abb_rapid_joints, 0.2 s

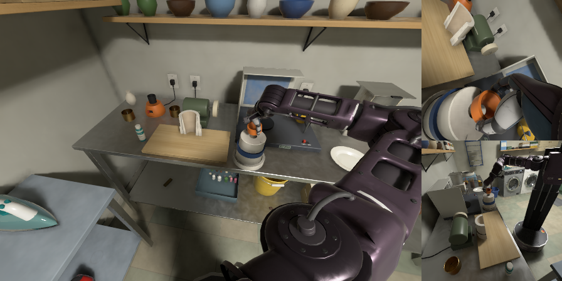R joints 64 102 -67 115 -121 67 -135, 375 -503 189, -10 -20 -97, 90 -44 0, 49, tips 13 7 104, 20 68 105, 5 68 105, -8 36 47, -18 35 43. Torso joints 707. Base. Head -40 43. Camera 114 -57 573, 56 -47 -68, -64 -77 0
MoveAbsJ [63.9,101.8,-66.6,115.2,-121.3,66.6,-135.4], vmax, fine, tool0;
g_MoveTo 48.7;
Set_thumb [12.6,6.6,104.4];
Set_index [20.3,67.8,105.2];
Set_middle [5.0,68.0,105.1];
Set_ring [-8.3,35.7,46.9];
Set_little [-18.3,34.7,42.9];
Set_torso [706.6];
Set_base [0.0,0.0,0.0];
Set_head [-40.1,43.0];

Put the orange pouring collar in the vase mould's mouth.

MoveAbsJ [63.3,102.0,-67.7,115.4,-122.5,65.1,-134.4], vmax, fine, tool0;
g_MoveTo 33.6;
Set_thumb [13.5,23.8,102.5];
Set_index [19.3,59.3,104.2];
Set_middle [5.0,59.5,103.6];
Set_ring [-8.4,35.5,46.9];
Set_little [-17.8,34.4,43.2];
Set_base [0.1,0.2,0.0];
